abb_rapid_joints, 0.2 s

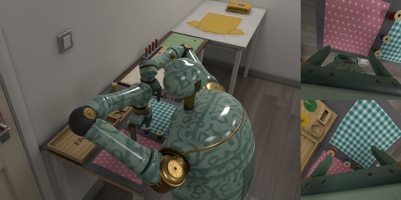R joints 123 49 -86 130 -122 126 76, 435 -202 133, 8 -11 -99, -63 -77 4, 110. L joints 143 16 -95 126 147 -91 131, 348 22 151, 0 0 -100, 0 -100 0, 110. Torso joints 149. Base. Camera -88 808 1004, 36 -71 -60, -89 -45 1
T_ROB_R: MoveAbsJ [123.5,49.1,-85.9,130.2,-122.3,125.7,76.4], vmax, fine, tool0;
T_ROB_R: g_MoveTo 110.0;
T_ROB_L: MoveAbsJ [142.8,16.5,-95.1,125.6,147.0,-90.6,130.6], vmax, fine, tool0;
T_ROB_L: g_MoveTo 110.0;
Set_torso [149.2];
Set_base [0.0,0.0,0.0];

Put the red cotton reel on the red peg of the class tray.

T_ROB_R: MoveAbsJ [126.5,48.8,-88.7,131.5,-128.0,125.4,74.0], vmax, fine, tool0;
